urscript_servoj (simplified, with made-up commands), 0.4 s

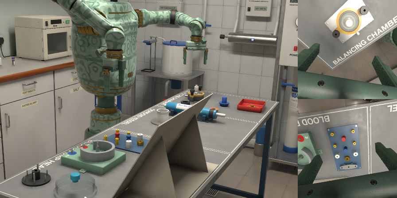R joints 5 121 -28 120 125 -62 33, 308 -480 224, 0 0 -100, 0 100 0, 110. L joints 98 69 -100 117 -123 101 -40, 404 328 216, 0 0 -100, -84 -54 0, 110. Torso joints 390. Base. Camera 1057 -1883 601, -38 89 -26, 92 40 3
right: servoj([0.0938, 2.1080, -0.4943, 2.0938, 2.1753, -1.0866, 0.5716])
right: rq_move(0)
left: servoj([1.7182, 1.1956, -1.7367, 2.0334, -2.1422, 1.7679, -0.7062])
left: rq_move(1)
set_torso([0.390])
set_base([0.000, 0.000, 0.0000])

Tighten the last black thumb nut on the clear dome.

right: servoj([0.0948, 2.1085, -0.4949, 2.0944, 2.1753, -1.0862, 0.5715])
left: servoj([1.7108, 1.2053, -1.7258, 2.0721, -2.1463, 1.7765, -0.6182])
set_base([0.000, 0.000, -0.0002])
